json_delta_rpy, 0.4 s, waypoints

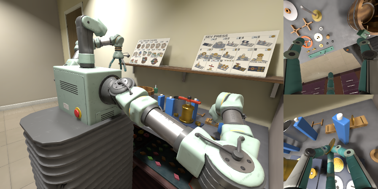R 419 -503 924, 79 17 -58, -32 -70 -64, 0, tips 0 -10 146, 5 4 146, -7 4 145. L 501 307 1095, 0 0 -100, 0 -100 0, 142, tips 0 82 147, 71 -41 147, -71 -41 147. Base. Camera -304 -548 1213, 77 57 -28, 60 -80 4

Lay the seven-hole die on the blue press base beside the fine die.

{"right": {"position": {"x": -71.2, "y": -54.7, "z": -45.0}, "rotation": {"roll": 25.4, "pitch": 3.2, "yaw": -16.5}, "thumb": {"thumb_x": 0.0, "thumb_y": 13.6, "thumb_z": -7.3}, "index": {"index_x": -10.0, "index_y": -12.0, "index_z": -8.0}, "middle": {"middle_x": 10.5, "middle_y": -9.8, "middle_z": -8.0}}, "left": {"position": {"x": 0.0, "y": 0.2, "z": 0.0}}}
